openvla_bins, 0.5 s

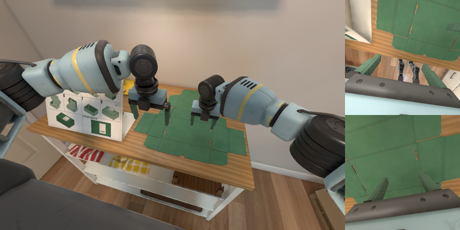R 136 43 619, 1 67 75, 97 19 -17, 80. L -78 13 493, -1 72 69, 97 19 -18, 110. Base. Head 15 44. Camera 532, 0 -72 -70

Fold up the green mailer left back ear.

119 147 176 130 127 127 185 128 128 128 128 128 128 255 128 128 128 128 128
